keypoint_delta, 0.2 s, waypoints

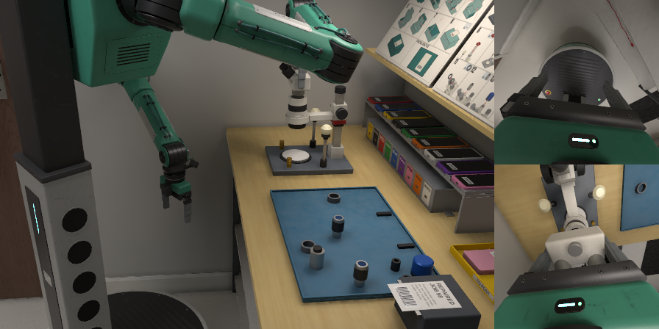R 165 412 1483, 2 100 -1, 7 -2 -100, 94. L -221 842 1400, 0 100 0, 68 0 -73, 110. Base. Camera 1494, 1 43 90, 100 -2 0

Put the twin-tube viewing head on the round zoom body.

R494502501506501488508499508 L500500500500500499500500499 B500500500
